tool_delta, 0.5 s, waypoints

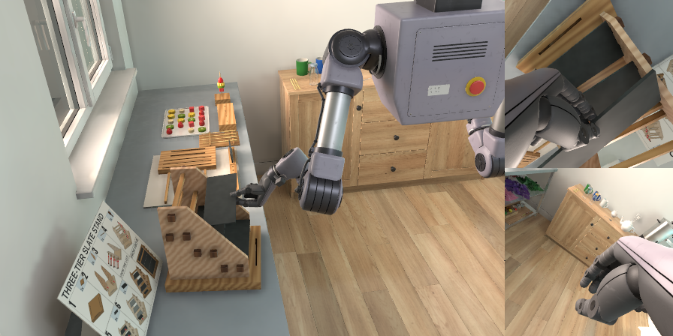R 669 705 1569, 1 100 7, -10 -7 99, 16, tips 15 31 125, 22 63 126, 5 63 126, -11 41 66, -27 37 59. L -104 827 1260, -100 4 2, -4 -100 -8, 0, tips 15 -39 124, 21 -53 125, 5 -52 125, -12 -43 56, -28 -40 51. Base. Camera 1083, -3 50 87, 100 6 0

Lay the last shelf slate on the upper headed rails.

R501501500500501500501t500499500i500500500m500500500r500500499l500500500 L500492576499502514500t507460475i498523488m500522486r500500500l501502501 B500500500
